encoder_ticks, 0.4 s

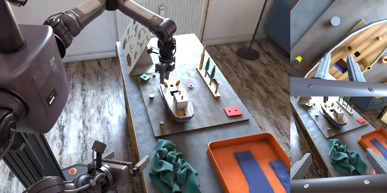R joints -14 64 27 133 -64 20 -136, 407 -178 321, 34 79 -52, 94 -21 28, 110. L joints 113 58 -128 92 -71 11 91, 494 377 171, 0 0 -100, 50 86 0, 32. Torso joints 765. Base. Camera 505 -553 945, -8 71 -69, 99 11 -1
1887,2773,2357,3557,1315,2270,497,110,3333,2711,588,3091,1239,2175,3084,32,765,0,0,2048

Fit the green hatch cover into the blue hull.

1888,2774,2357,3558,1315,2270,499,110,3344,2799,567,3128,1241,2135,2840,32,764,0,0,2048
